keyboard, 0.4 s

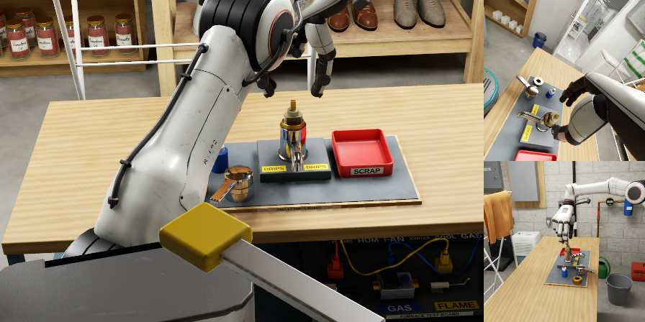R 72 675 1292, -1 100 0, -98 -1 20, 64, tips 22 24 176, 34 109 178, 9 109 178, -14 57 94, -30 55 84. Camera 858, -2 54 84, 100 3 0

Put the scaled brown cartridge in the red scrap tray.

> f7 x6 thumb 1 4 0 index -1 -5 -1 middle 0 -5 -1
